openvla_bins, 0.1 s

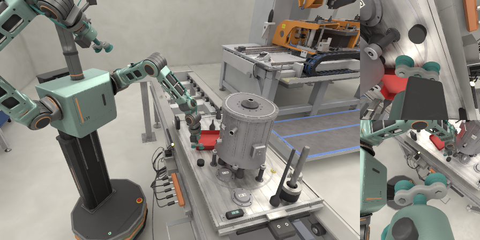R -269 -251 700, 34 35 87, 91 11 -40, 40. L 101 157 1138, 16 89 43, -89 -6 46, 40. Camera 830, -1 -86 -51

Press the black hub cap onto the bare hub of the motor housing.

128 128 128 128 128 128 255 128 140 134 131 121 135 255
